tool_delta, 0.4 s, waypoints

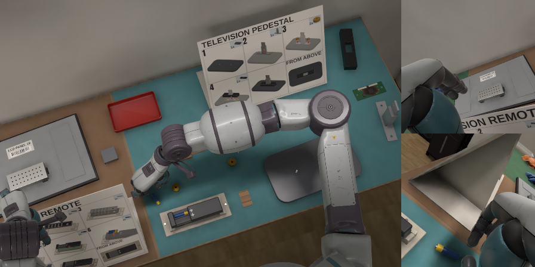R -213 1722 532, 0 100 0, -89 0 -46, 6, tips 24 39 134, 27 77 136, 9 54 93. L -488 1421 362, 0 100 0, 61 0 -79, 119, tips 21 14 152, 30 -130 154, 6 -130 154. Base. Camera 1757, -3 92 39, 100 3 0

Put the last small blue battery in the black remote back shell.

R522502514500500500500t500499500i500500500m500500500 L500500500 B500500500
